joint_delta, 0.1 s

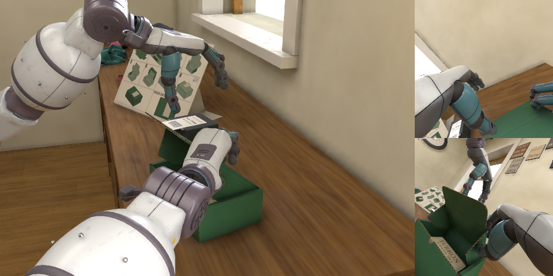R joints 23 37 -23 111 52 -14 -14, 691 -128 148, 61 43 -67, 57 36 74, 28, tips 21 34 153, 29 82 154, 6 82 155. L joints 48 12 -34 117 -2 -88 34, 723 6 266, 31 -2 -95, -95 5 -31, 100, tips 22 2 153, 30 -118 155, 6 -118 155. Torso joints 514. Base. Camera 248 -772 535, 50 78 -38, 84 -54 -1

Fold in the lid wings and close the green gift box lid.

R501499500500500500500498t502501500i500498500 L503504465500489499531501t500500500i500499500m500500500 B500500500
